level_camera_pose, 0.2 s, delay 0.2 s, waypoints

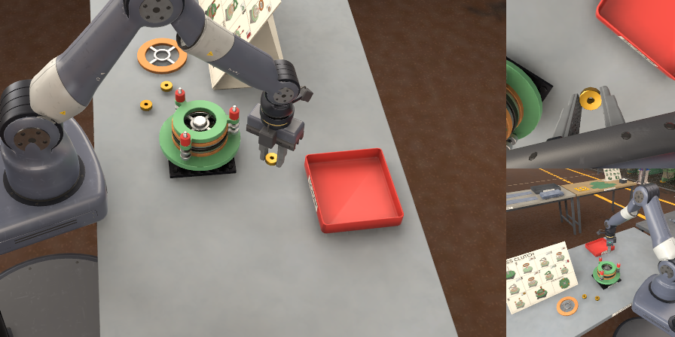R 109 1371 1172, 0 100 -1, 88 0 -48, 28. Base. Camera 2277, 4 77 64, 100 -5 0
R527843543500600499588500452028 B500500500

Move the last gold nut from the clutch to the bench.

R531855537501600500540500408000 B501499500
